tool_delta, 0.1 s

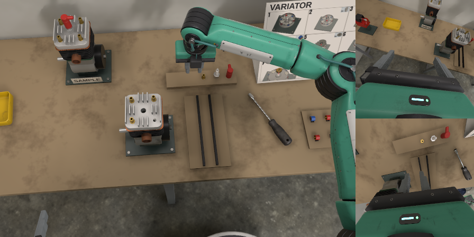R 43 908 522, -1 100 -1, 100 1 3, 26. L -353 750 55, -16 64 76, 98 1 20, 110. Base. Camera 1113, -1 93 37, 100 1 0

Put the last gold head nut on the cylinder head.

R529526540500500459500 L500500500 B500500500
